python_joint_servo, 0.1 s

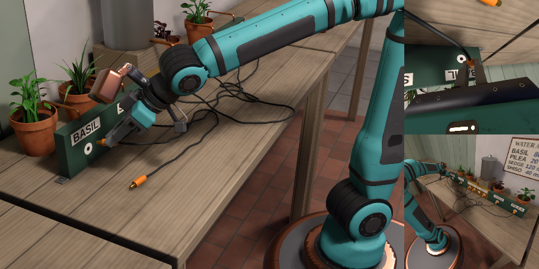R joints -42 -9 118 -19 27 26, 562 403 91, 61 35 -71, -49 87 0, 14. Camera -23 1138 627, 39 -78 -49, -89 -45 1
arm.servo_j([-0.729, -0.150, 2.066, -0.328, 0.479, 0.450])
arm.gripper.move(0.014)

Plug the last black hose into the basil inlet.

arm.servo_j([-0.796, -0.123, 2.039, -0.658, 0.621, 0.954])
arm.gripper.move(0.000)
